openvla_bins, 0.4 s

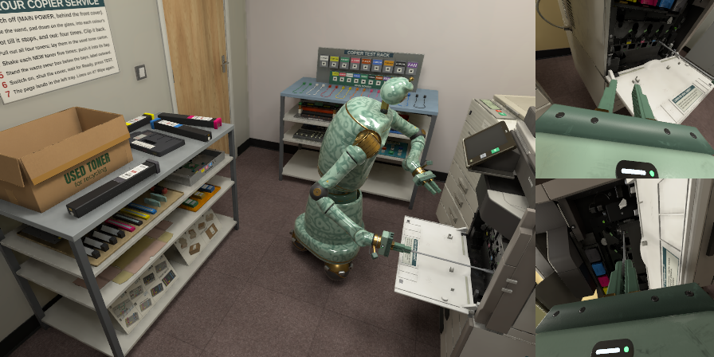R 630 320 1492, 92 22 -34, -2 86 52, 4. L 897 69 1771, 42 73 -55, -89 22 -39, 28. Base. Camera 1629, 0 -86 -50

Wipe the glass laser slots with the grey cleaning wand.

157 134 118 128 128 128 0 128 128 128 128 128 128 64 128 128 128
